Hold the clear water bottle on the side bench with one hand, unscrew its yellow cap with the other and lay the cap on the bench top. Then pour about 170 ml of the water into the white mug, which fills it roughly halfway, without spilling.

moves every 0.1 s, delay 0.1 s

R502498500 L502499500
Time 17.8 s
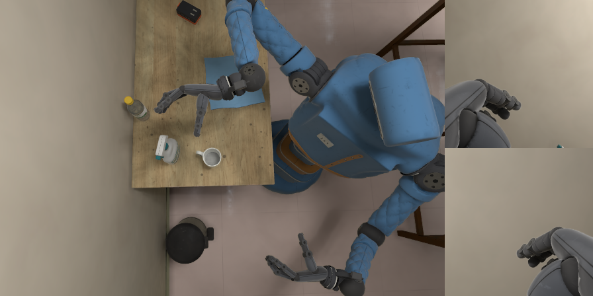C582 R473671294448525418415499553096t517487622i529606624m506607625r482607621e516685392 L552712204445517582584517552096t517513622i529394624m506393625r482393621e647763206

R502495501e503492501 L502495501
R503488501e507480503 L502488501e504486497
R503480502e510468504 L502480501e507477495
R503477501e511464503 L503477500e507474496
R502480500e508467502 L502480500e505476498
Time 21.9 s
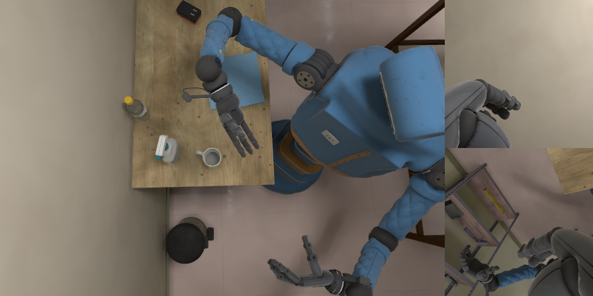C582 R517676280546466418526594476096t517487622i529606623m506607625r482607621e509708389 L551702204445517582584517552096t517513622i529394624m506393625r482393621e651751204

R508475516491485467500e500523493
R503476519491484466500e501524493
R497476521492484465500e503525495
R490477524491484466500e504524494
R483478526490484466500e505524494
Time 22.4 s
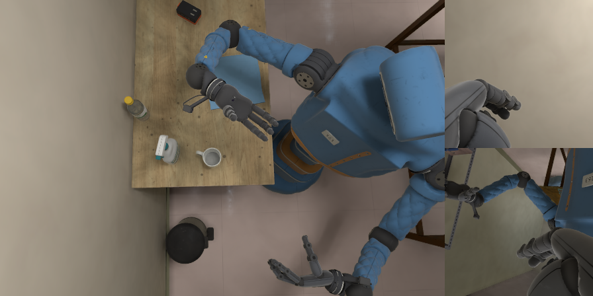C582 R519662289531428438582553480096t517487622i529606623m506607625r482607621e510721386 L551702204445517582584517552096t517513622i529394624m506393625r482393621e651751204

R477481527490484466500e505523493
R470485528489484467500e506524493
R464490529488484467500e507524493
R460495530487484468500e508523493
R457501530487485468500e509523493
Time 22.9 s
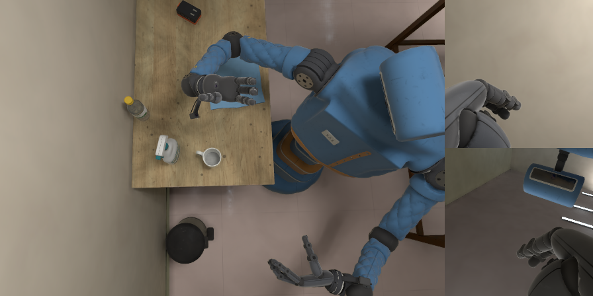C582 R502653305493409459599491504096t517487622i529606623m506607625r482607621e514734383 L552702204445517582584517552096t517513622i529394624m506393625r482393621e651751204

R454508530486486469500e511523494
R452515529485486470500e511522493
R452521527485487470500e511521493
R452528526485488471500e512520494
R454534525484489472500e513519494
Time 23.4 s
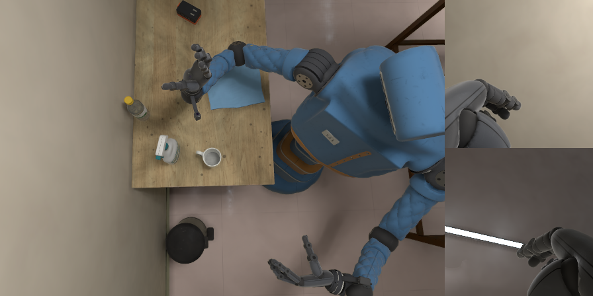C582 R474660321450417474574444538096t517487622i529606623m506607625r482607621e520746381 L552702204445517582584517552096t517513622i529394624m506393625r482393621e651751204

R457539523484489473500e513518494
R460544521484490474500e513518494
R463547519484491475500e513517494
R467550517484492475500e513515495
R472553515484492476500e513514495
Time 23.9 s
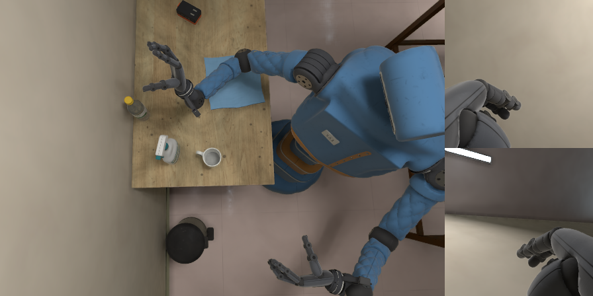C582 R449684334419444482530433568096t517487622i529606623m506607625r482607621e527755379 L552702204445517582584517552096t517513622i529394624m506393625r482393621e651751204

R477554512484493478500e513514495
R480554510485494479500e513512495
R484554508486495480500e512511495
R489552507486496482500e512510496
R492550505487496483500e511510496
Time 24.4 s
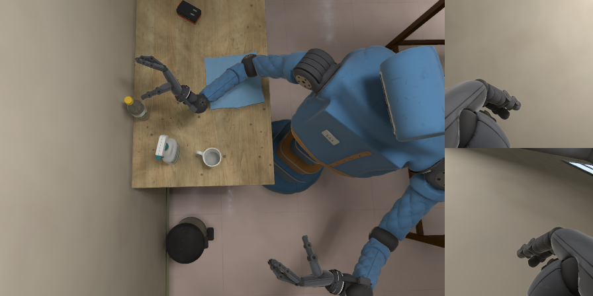C582 R435715340405476482496451587096t517487622i529606623m506607625r482607621e535762377 L552702204445517582584517552096t517513622i529394624m506393625r482393621e651751204

R495547504488497484500e511508496
R498545503489497484500e510508496
R500541501489497486500e509507497
R502537500490498488500e508506497
R503533500491499489500e507505497
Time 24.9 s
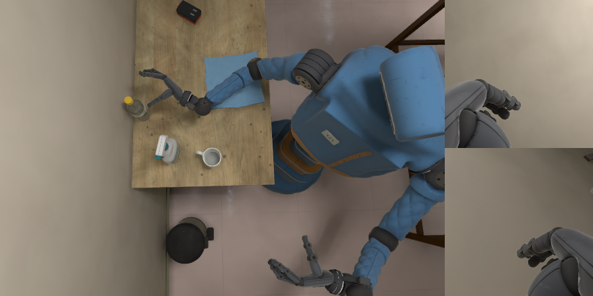C582 R431743342402500478479477595096t517487622i529606623m506607625r482607621e541767376 L552702204445517582584517552096t517513622i529394624m506393625r482393621e651751204

R504529500492499490500e506504498
R504525500493499491500
R504521499495499493500
R504517499496499495500
R504512499496499496500
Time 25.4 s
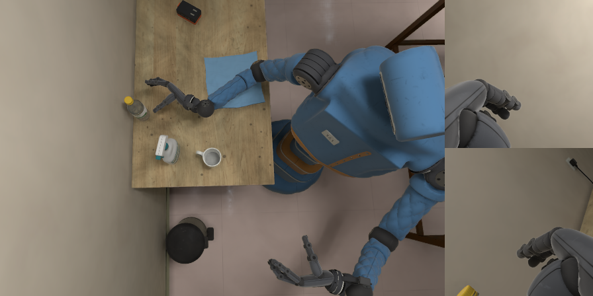C582 R432760341404514475474495596096t517487622i529606623m506607625r482607621e545769374 L552702204445517582584517552096t517513622i529394624m506393625r482393621e651751204

R503508500497500497500
R503503500499500498500
R502500500
hold
hold
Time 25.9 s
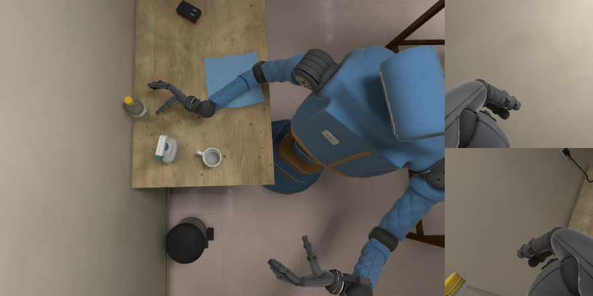C582 R433764341405517474473500596096t517487622i529606623m506607625r482607621e546770374 L552702204445517582584517552096t517513622i529394624m506393625r482393621e651751204

hold
hold
hold
R502497501
R503496501
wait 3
R497504499499500501500
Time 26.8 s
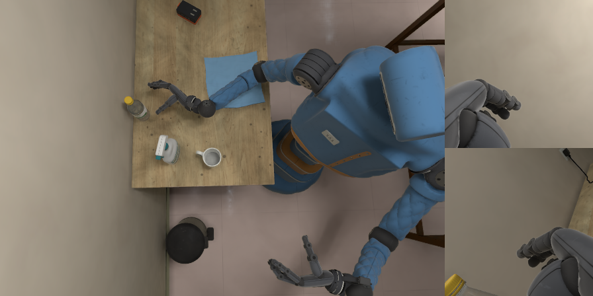C582 R434764341405517474473500596096t517487622i529606623m506607625r482607621e547770374 L552702204445517582584517552096t517513622i529394624m506393625r482393621e651751204

R492512498499500503500t500502501i500498501m500498500r500498500
R486520496499500505500t500505502i500497501e492501488
R481524494498500506500t500502501i500498501e488501483
R476524493498500506500t500502501i500498501m500498500r500497500e483499477
R473521492499500505500t500509502i500494502m500494500r500495500e479497474
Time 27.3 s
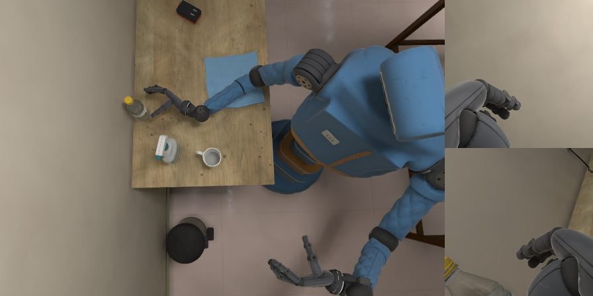C582 R426773339404509474473500596096t517491623i529604624m506605625r482605621e543771369 L552702204445517582584517552096t517513622i529394624m506393625r482393621e651751204

R473515492499500503500t500504501i500495501m500495500e476494475
R475510493i500499500m500499500r500495500
R480504495t500507502i500497501m500499501r500496500
R487501496t500500499i500501498m500496500
R494500498500500500500t500499499
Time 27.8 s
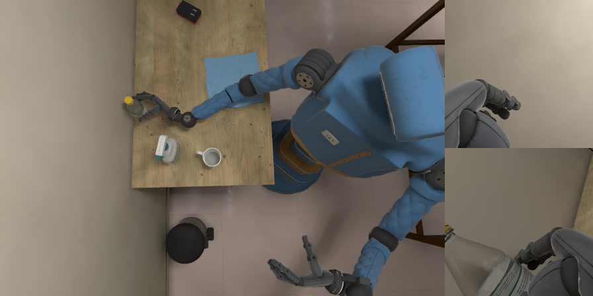C582 R412780335404505473473500596084t517498625i528596627m506601625r483598621e532767357 L551702204445517582584517552096t517513622i529394624m506393625r482393621e651751204

Rt500498498
Rt500502500i500501500
Rt500512501i500494501m500496500r500495500
Rt500504500i499494500m500495500
Rt500507499i499490499m500490500r501491500
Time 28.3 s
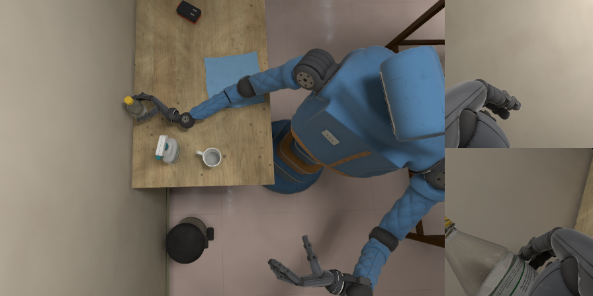C582 R411781335404505473473500596075t517503624i528594625m506595625r483594621e531767356 L552702204445517582584517552096t517513622i529394624m506393625r482393621e651751204

Rt500507499i499491499m500488500r501488500
Rt500510500i499489500m500488500r501488500
Rt500501500i499487500m500488500r501488500
Rt500497500i499492500m500501500r500501500
Rt500510500i500498500m500500499r500499500
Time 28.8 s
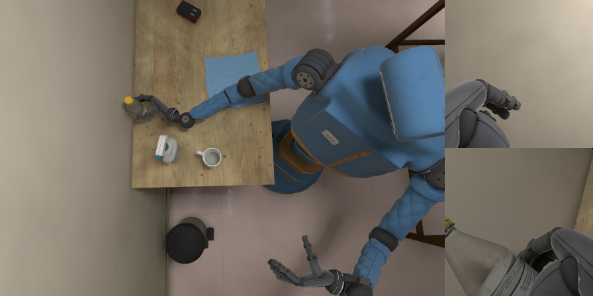C582 R411781335404505473473500596058t517506624i527580625m506580625r484580621e531767356 L552702204445517582584517552096t517513622i529394624m506393625r482393621e651751204

Rt501523498i500497499m500500499r500499500
Rt501530496i500493499m500494499
Rt501524497i499489499
Rt501524496i499485498m500490498r500496499
Ri499485498r500495499
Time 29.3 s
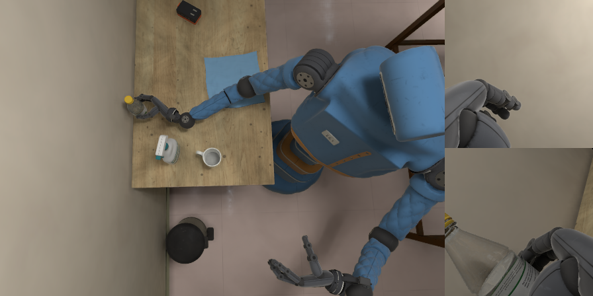C582 R411781335404505473473500596051t517514623i527581625m506582624r484582621e531767356 L552702204445517582584517552096t517513622i529394624m506393625r482393621e651751204

Ri499485498m500490498
Rm500491499r500495500
R501497500
R501490500
R502481500
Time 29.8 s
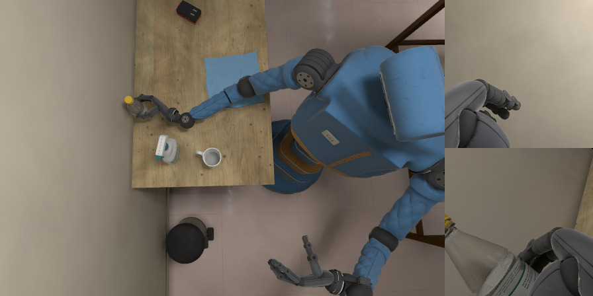C582 R411780335404506473473500596049t516514623i526579624m506579624r484580621e531767356 L552702204445517582584517552096t517513622i529394624m506393625r482393621e651751204

R505468498501500501500t503523496 L501498503498501502500
R509459496502499502500 L501498505496502504500
R513452494502499502500e502499512 L499498508493504505500
R517449492503498502500 L498498511490506507500
R518447490503498503500 L496497515488507509500
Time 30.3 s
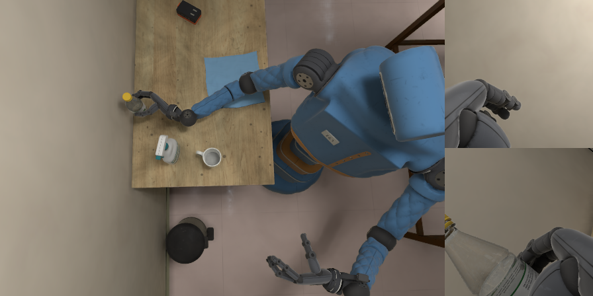C582 R415762333404505472472497596049t516514623i526578624m506579624r484580621e533767360 L551702207448521583585526546096t517513622i529394623m506393625r482393621e649751204

R518448490503498503500 L496497515487507510500
R518448490503498503500t504523496 L496497516486507510500
R519448490503498503500 L496497516486507510500e493491496
R522449488503498503500 L496497516487508510500e493490495
R526451486504497504500 L497497515487508510500e492490496
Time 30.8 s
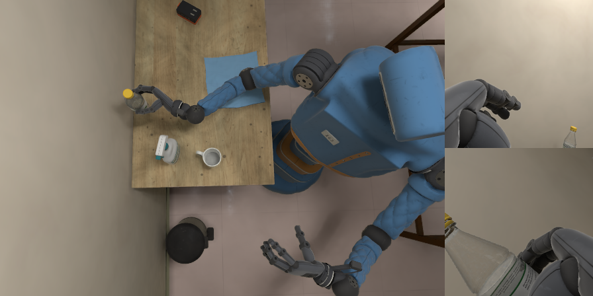C582 R424735327405502469469490595049t517514623i526579624m506579624r484580621e532766364 L547702215455533583582551525096t517513622i529394623m506393625r482393621e644749205

R530456483505496504500 L496497517486508510500e492489496
R533460482506496505500 L496497517486507510500t500498501i500502501m500503500r500503500e492488495
R537466480506496505500e497497502 L496497516487507510500t500494502i500503501m500502500e491488496
R540471478507496506500e498498501 L496497516487507510500t500498501i500502501r500502500e492485494
R542475476508496506500e500500499 L496497516486508510500t500497501i500503501m500504500r500503500e494483492
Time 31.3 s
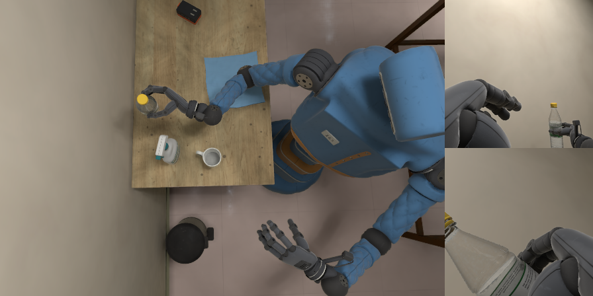C582 R442714317407499463464478591049t517514623i526578624m506579624r484580621e530764366 L544701224459545579573569498096t517509623i529396624m506395625r482396621e640743203

R544479475508495506500e501501498 L497498516486508510500t500492502i499509501m500505500r501506500e491484495
R545482475507495506500e501502496 L497497517486507510500t500498500i500501500m500502500r500502500
R545483475507495506500e500502494 L496497517486507510500t500497500i500502499m500505500r500505500
R545484475508495506500e499502491 L496497517486507510500t500498499i500498498m500505500r500504500
R546487474508495506500e499503488 L497497517487508510500t500496500r500505500
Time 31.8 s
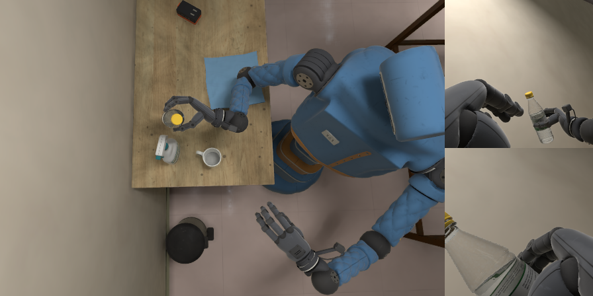C582 R465704303411495455460461583049t517514623i526578624m506579624r485580621e531764364 L541701233460558571556577469086t517505624i528404627m506401625r483401621e634736202

R546493473508495507500 L497498517487508509500t500495500m500505500r500505500
R546501473508494507500 L497497516486507509500t500495500i500501499m500505500r500505500
R544513475508494506500 L497497517486507510500t500496500i500504500m500505500r500505500
R540524477507495505500 L497497518486508510500t500496500i500505500m500505500r500505500
R535533480506496505500 L496498517486508510500t500496500i500505500m500505500r500504500
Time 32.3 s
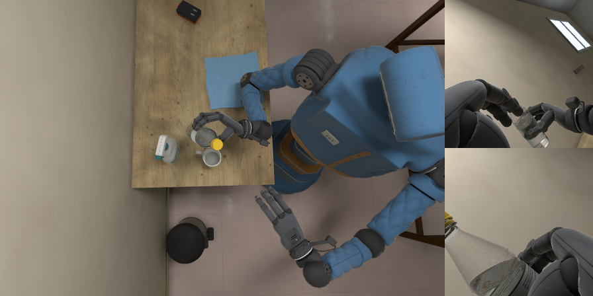C582 R489707289416494446457445572049t517514623i526578624m506579624r485579621e534768360 L538701241458567561536574443074t517498624i528406625m506408625r483409621e626731205

R529540482505496504500 L496498517487507510500t500496500i500505500m500505500r500505500
R525545484505497503500e517505512 L496498517487507510500t500496500i500505500m500505500r500504500
R523545486504497503500 L496499518487508510500t499496500i500505500m500505500r500505500
R520541489503497503500 L494504518488507509500t499496500i500505500m500505500r500504500
R517535491503498502500 L492509518490505507500t500496500i500505500m500505500r500505500e492492504
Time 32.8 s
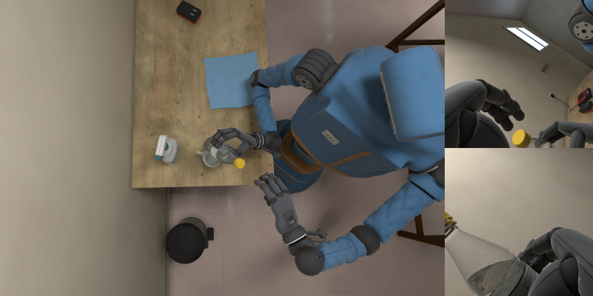C582 R503729280420493441458437565049t517514623i526578624m506579624r485579621e545772366 L535701250453573550513561422061t517492624i527414625m506416625r484416621e619725208

R513524493503499501500 L492510514t500496500i500505500m500504500r500504500e497492499
R510515495502499501500 L494509509498501501500t500496500i500505500r500503500e500494498
R506506497 L498506504t500496500e500498499
Lt500492500i500505500m500503500r500501500
Lt500499500i500501500m500501500
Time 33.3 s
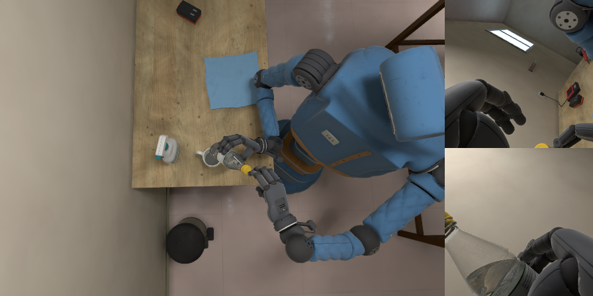C582 R508740277421493439458434562049t518514623i526578624m506579624r485579621e549774367 L531706256452574546507556417050t517487624i527420625m506420625r484420621e617722209

Ri500488498r500496499 Lt500495500i500504500m500502500
Lt500502500i500499500m500499500
hold
L503498501
L504497501
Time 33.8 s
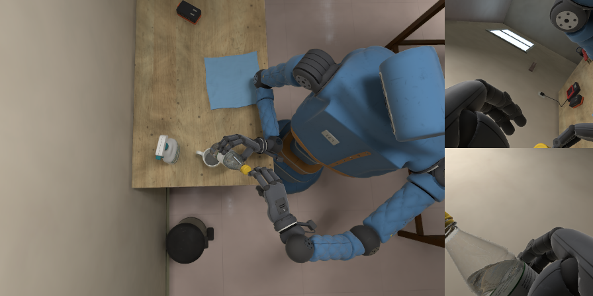C582 R508740277421493439458434562049t518513623i526578624m506578624r485579621e549774367 L531706256452574546507556417047t517485624i526422625m506421625r485421621e617722208

hold
hold
L498503504
L492509509499500499500t500499500r500502500e496496503
R501498501 L487515514t500495500i500503500m500501500e495491502
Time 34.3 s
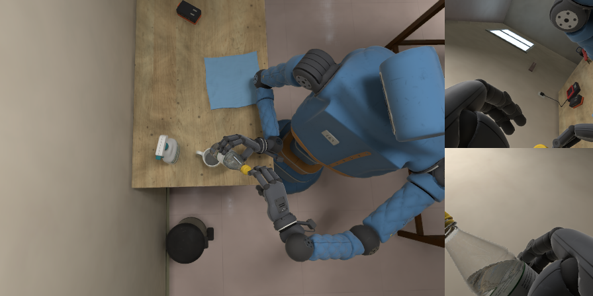C582 R508740277421493439458434562049t518513623i526578624m506578624r485578621e549774367 L530707257452575546508556417047t517485624i526421625m506421625r485421621e617722209

L486517516499500499500t500498500i500502500m500502500r500502500e495490502
L489516513499500499500t500494500i500503500r500503500e495493503
Rt501524496i500488499r499497500 L493512508t501484497i499509499m500506499e497494501
L498506504t500497500i500502500m500501500
Lt500504500m500501500
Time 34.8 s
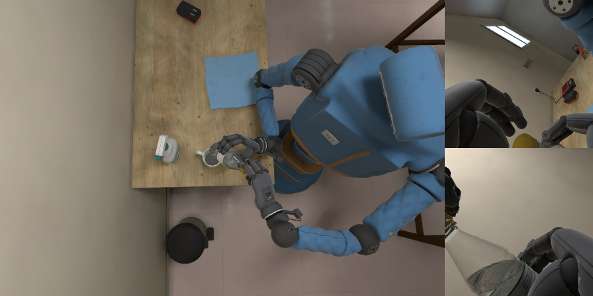C582 R507740278421494439458434562049t518514623i526578625m506578624r485579621e549774367 L523716263453576545509554416032t517474623i526428624m506425624r485424621e615718210

Lt500509501
Lt500500501i500503500m500503500r500503500
Lt500491500i499509500m500508500r501508500
Lt500489500i499511500m500512500r501512500
Lt500491498i500504499m500503499r501507500
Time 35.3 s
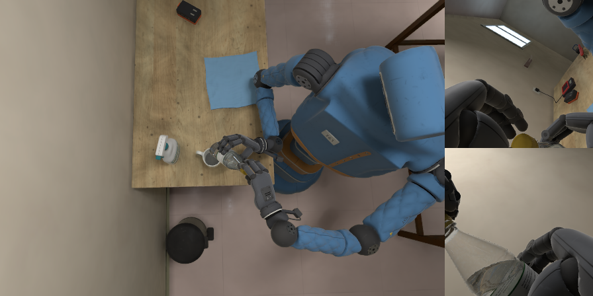C582 R507740277421493439458434562049t517514623i526578625m506579624r485579621e549774367 L524716263453576545509554416029t517476624i525431625m506430624r485429621e615718210

Lt502481494i499509497m500503498
Lt503469488i499514494m500505497
L502498500501498499500t504469487i499518494m500508497
L502498500507488494500t504470488i498519494m500511497r500502500
L502498500513478488500
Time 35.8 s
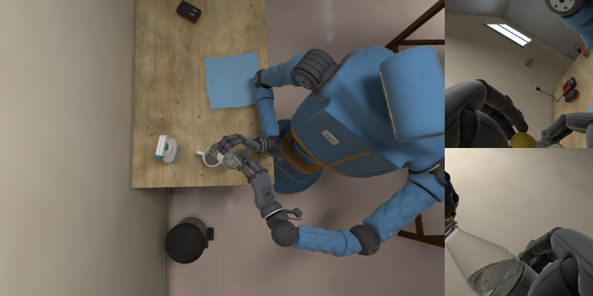C582 R507740278421493439458434562049t518514623i526579625m506578624r485578621e549774367 L523716263453576544513555418022t516470622i525433624m506430624r486435621e615718209

R502498500501500501500 L503498500515476486500m500512496e522500481
R502498500t500523496i500488498r499497499 L502498500515477487500
L501498500514477487500
L502499500513479488500e514473483
L502498500510483490500
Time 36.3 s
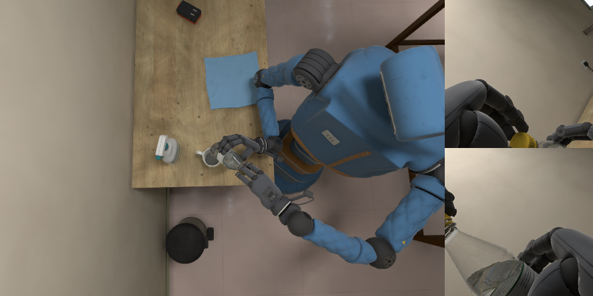C582 R507740277421494439458434562048t518513623i526578625m506578624r485578621e549773367 L523716263453576544558564450022t516470623i525433624m506430624r486437621e625716200

L502498500508486492500
L502497501508488493500e505469495
L502498501508488493500
Rt500524496i500489498r499497500 L503498501508488493500
Ri500489498r499497500 L503499501508488493500e500510500
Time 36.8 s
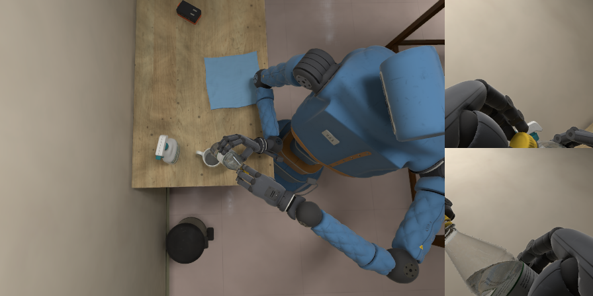C582 R507740277421493439458434562048t517514623i526578625m506578624r485578621e549774367 L524715263453576544576560477022t516470623i525433624m506430624r486437621e630700195

Ri500489498r499497500 L502499501510484490500
Ri500489498r499497500 L501498501514476486500
Ri500489498r499497500 L501498500518470483500
Ri500489498r499497500 L502498500522465480500e481511515
Ri500489498r499497500 L502497500524460478500
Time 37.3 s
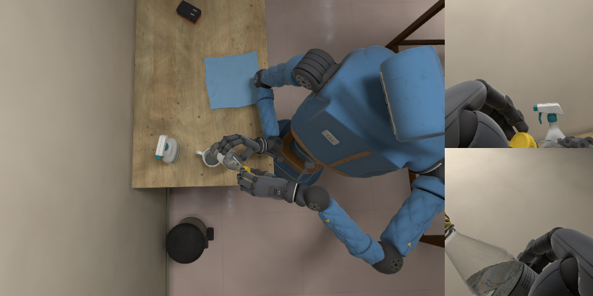C582 R508740277421494439458434562048t516514623i526578624m506578624r485579621e549774367 L524716263453576545588539526022t516471623i525433624m506430624r486437621e626710198

Ri500489498r499497500 L502498500525458476500
Ri500489498r499497500 L502498500526459476500t507470488i498519493e470475525
Ri500489498r499497500 L502498500523463478500e478459519
Rt502523496i500489498r499496500 L503498499518469482500t505474491i499516495m500510497e486457515
Ri500489498r499496499 L503498499511481489500t501489497i499507498m500504499e492471511
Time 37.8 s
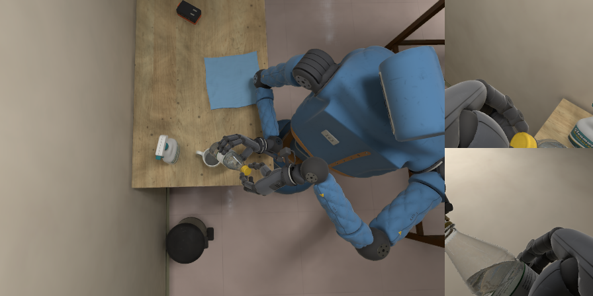C582 R507740277421494439458434562048t516514623i526578624m506578624r485579621e549774367 L523715263453576545549480585022t517471623i525433624m506431624r486437621e612702210

Ri500489499r499496499 L503497499504493496500t499500500i500499500m500499500
Ri500490499r499496499 L503498499t499501500m500498500r500499500
Ri501490499r499497500 Lt499501500i500498500m500498500r500497500
Rt503524496i501489498r499497500 Lt499501500i500498500m500498500r500496500
Ri501489498r499497500 Lt499501500i500498500m500498500
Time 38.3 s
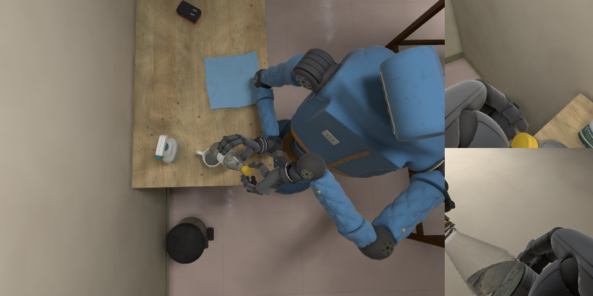C582 R508740277421493439458433562048t516514623i526578624m506578624r485579621e549774367 L524715263453576545538472588028t516473623i526430625m506428625r486435621e610694212

Ri501489498r499497500 Lt500501499
Ri501489498r499497500 L502499500499501500500t500501499m500500499
Ri501489498r499497500 L502499500494509506500t500505500i500499500m500499500r499494500e508490492
Ri501489498r499496499 L502498500487520512500t501505500i500498500m500501500
Ri501489499r499496499 L502498499481531518500t501504501m500500501e523503476
